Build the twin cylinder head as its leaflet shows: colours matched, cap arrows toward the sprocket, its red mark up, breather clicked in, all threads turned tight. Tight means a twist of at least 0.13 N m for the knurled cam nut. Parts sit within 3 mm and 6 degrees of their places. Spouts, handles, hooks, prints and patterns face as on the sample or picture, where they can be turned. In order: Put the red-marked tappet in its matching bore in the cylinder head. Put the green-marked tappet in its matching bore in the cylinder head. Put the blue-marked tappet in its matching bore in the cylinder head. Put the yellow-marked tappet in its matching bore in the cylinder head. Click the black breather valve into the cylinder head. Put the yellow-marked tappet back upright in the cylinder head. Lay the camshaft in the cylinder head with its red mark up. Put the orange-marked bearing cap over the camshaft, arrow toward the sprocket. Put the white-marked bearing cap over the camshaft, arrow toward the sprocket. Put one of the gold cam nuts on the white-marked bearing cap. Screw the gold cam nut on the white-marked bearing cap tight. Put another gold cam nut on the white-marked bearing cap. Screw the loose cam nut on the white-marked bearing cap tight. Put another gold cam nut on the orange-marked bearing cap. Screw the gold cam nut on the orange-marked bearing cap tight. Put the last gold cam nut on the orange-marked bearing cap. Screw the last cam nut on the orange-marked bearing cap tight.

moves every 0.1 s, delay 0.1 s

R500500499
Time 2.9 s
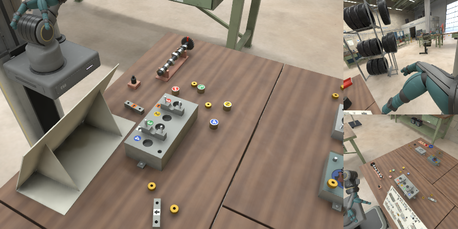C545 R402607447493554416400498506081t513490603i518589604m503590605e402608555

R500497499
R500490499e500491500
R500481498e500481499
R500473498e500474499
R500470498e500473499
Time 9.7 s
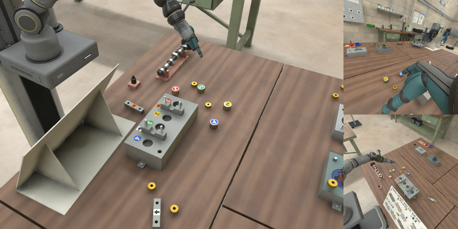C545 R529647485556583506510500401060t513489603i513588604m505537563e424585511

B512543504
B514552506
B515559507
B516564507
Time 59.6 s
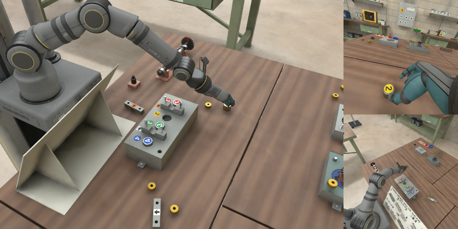C545 R553683452538583541573500432029t513511604i513568605m506536562e449602455

R502505502
R504511505
R506516508
R508517508500500499500t500501500i500498500
R507515507t500505500i500496500
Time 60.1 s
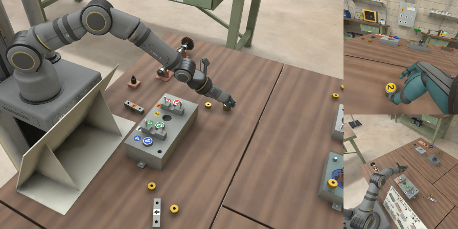C545 R554687454538583541573500432029t513511604i513568605m506536562e451607457

R505512505t500501500i500498500
R502507503
R501502501
hold
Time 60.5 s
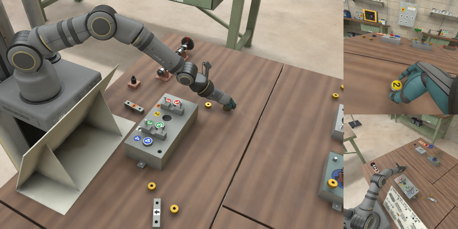C545 R556691456538583541573500432026t513513604i513566605m506536562e452610458

Rt500503500i500497500
Rt500505500i500495500
Ri500495500
Rt500504500i500495500
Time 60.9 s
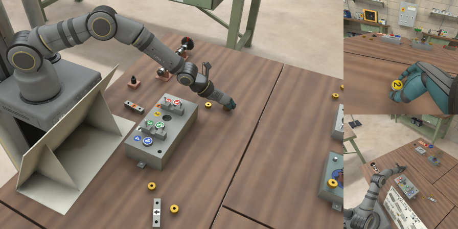C545 R556690456538583541573500432020t513516604i513561605m506536562e452610458

Rt500504500i500495500
Rt500504500i500495500
Rt499500500i500499500
Rt500504499i501495499m500500499
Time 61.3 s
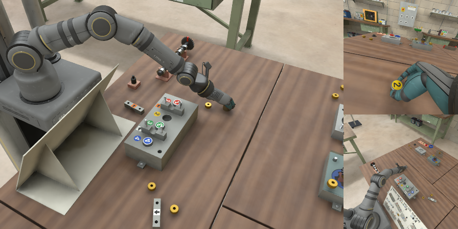C545 R556690456538583541573499432017t513518605i513558606m506536562e452610458

Rt500509498i501491498m500500497
Rt501510498i501491498
Rt501510498i501490497m500500497
Rm500500497
hold
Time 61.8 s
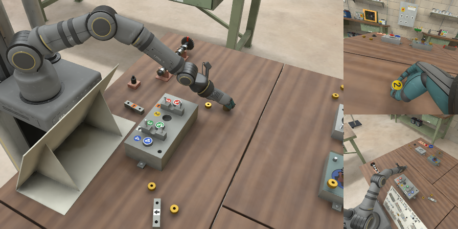C545 R556691456538583541573500432015t513519604i513557605m506537559e452610458

Rt501510498m500500497
hold
hold
R499488499m500500498
R498475498501499500500
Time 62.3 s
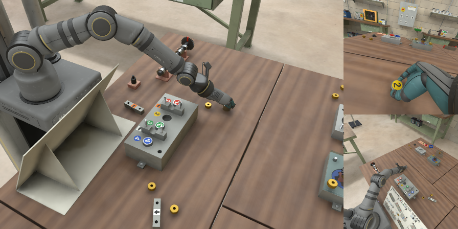C545 R556690456538583541573500432015t513519604i513557605m506537555e452610458

R496456497501496500500
R493442495500494500500m500501499
R489433493500492500500
R486430492500491500500
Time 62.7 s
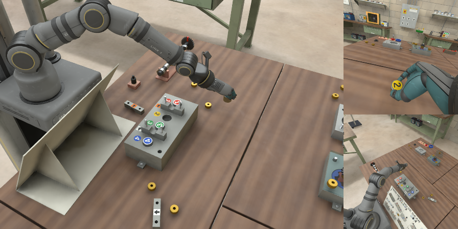C545 R554673455536583543577500436016t513519604i513557605m506537553e447598454

R483431490500490500500
R480432488500490500500
R476435486500490500500
R471437483500489500500
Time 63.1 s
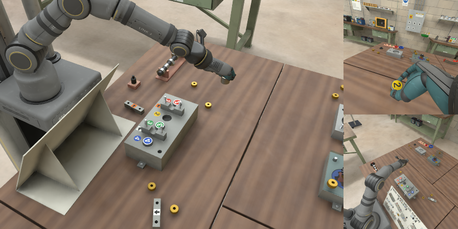C545 R548650451531583547584499445016t513519604i513557605m506538553e437585446

R464443480500489501500
R458449477500489501500
R451461474501489501500
R445475471501489500500
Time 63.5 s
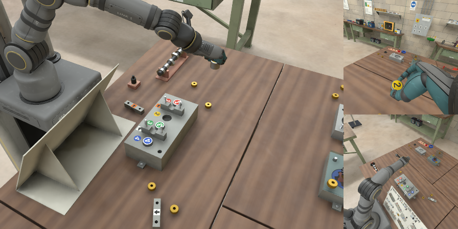C545 R534632444525583550590500456016t513519604i513557605m506538553e423575440

R443496469501489500500
R443514469500489500500
R449533472500489501500
R456545475500489501500
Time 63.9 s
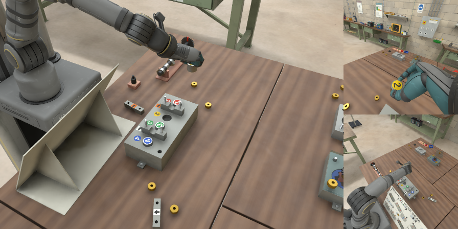C545 R515634434518583553595499468016t513519604i513557605m506538553e410570437

R464556480501490501500
R471561483501490500500
R477565487500491500500e514516470
R482565490500491500500
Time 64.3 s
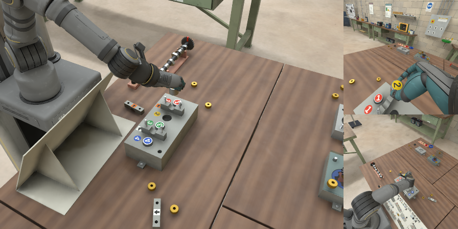C545 R504654428512583555598500479016t513519604i513557605m506538553e411573428

R488558493500493500500
R492547495500494500500
R496528497
R498513499
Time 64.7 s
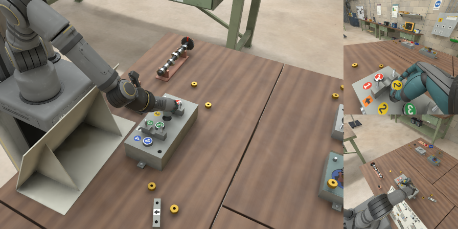C545 R500671426508582556599500487016t513519604i513557605m506538553e417580419

hold
hold
hold
R500501500499500501500
R500503500
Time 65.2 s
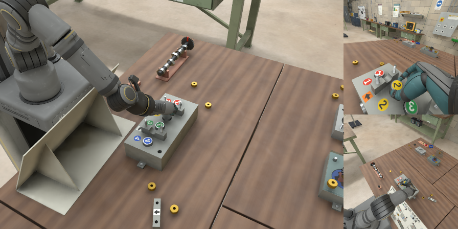C545 R500672426507583555599500487016t513519604i513557605m506538553e417580418

R500504500t502511498i501491498m500500499
R500504500
R500504500
R500505500
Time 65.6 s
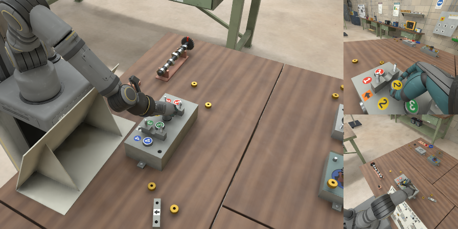C545 R500674427507583555599500487016t513519604i513557605m506538552e418581418

R500506499
R500507499
R500508499
R500507500
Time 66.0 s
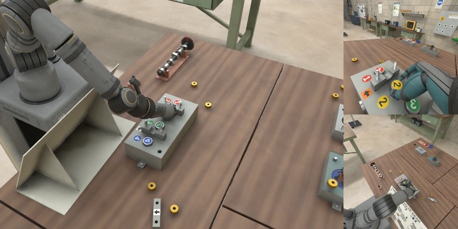C545 R500676426507583555599500487016t514519604i512557605m506538552e418582416

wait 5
R500501500
hold
hold
Rt500508499i501493499
